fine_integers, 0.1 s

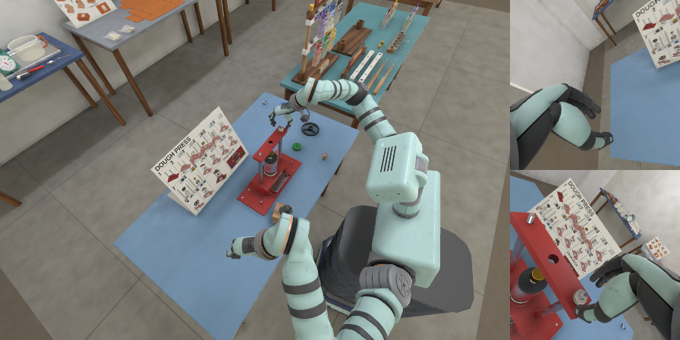R 584 -205 322, 1 0 -100, 100 4 1, 41, tips 13 13 104, 18 66 105, 3 66 105. L 498 309 383, 0 0 -100, -93 -37 0, 33, tips 12 -17 104, 17 -62 105, 4 -62 105. Base. Camera 388 441 1019, 25 -49 -83, -92 -39 -5
58389,-20550,32237,21673,22653,111,4088,1297,1250,10410,1756,6583,10512,292,6614,10472,49789,30938,38287,-26024,17561,-41,3313,1220,-1662,10434,1741,-6237,10533,354,-6234,10509,0,0,0

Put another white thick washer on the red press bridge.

58562,-21110,33051,21177,23135,104,4065,1289,1268,10410,1761,6620,10486,297,6672,10476,49801,30941,38274,-26033,17568,-40,3332,1235,-1645,10436,1738,-6257,10536,357,-6314,10490,8,-8,-4
